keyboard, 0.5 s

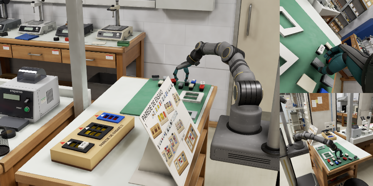R 233 729 1996, 0 100 0, -95 0 32, 36, tips 12 15 104, 17 64 105, 3 64 106. Base. Camera 793, 0 38 93, 100 0 0

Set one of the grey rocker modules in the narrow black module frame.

> a1 f22 s2 q1 x1 thumb 0 1 0 index 0 -1 0 middle 0 -2 0
